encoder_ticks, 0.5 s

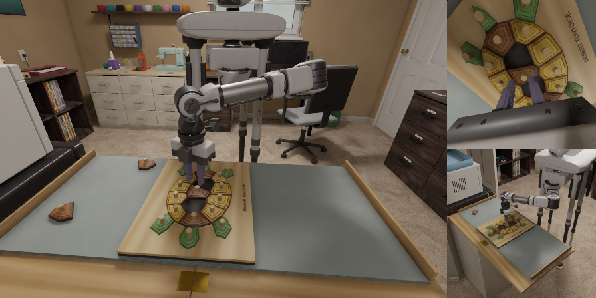R joints -33 109 89 115 72 84 -44, 636 -189 75, 0 1 -100, 60 80 1, 29. Torso joints 511. Base. Camera 1147 -193 449, -86 14 -48, 16 99 1
1671,3289,3059,3352,2868,3002,1550,29,511,0,0,2048

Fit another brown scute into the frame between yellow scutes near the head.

1783,3289,3021,3407,2856,3017,1227,29,512,0,0,2048
